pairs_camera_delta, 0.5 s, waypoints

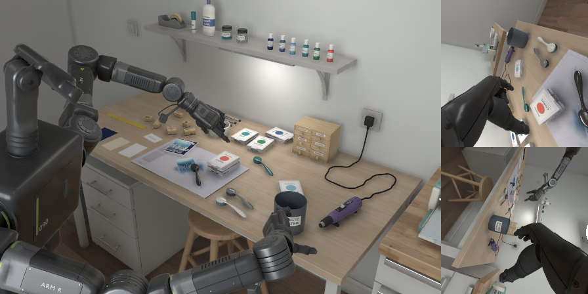R 185 217 1064, 73 19 66, -53 -46 71, 92, tips 16 -6 124, 21 100 126, 4 101 125, -13 101 122, -28 99 105. L -14 -41 1547, 37 54 76, -74 -32 59, 60, tips 15 5 125, 15 -98 126, 6 -44 74, -10 -40 66, -22 -39 59. Camera 864, 0 -88 -48

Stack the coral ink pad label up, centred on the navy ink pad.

done
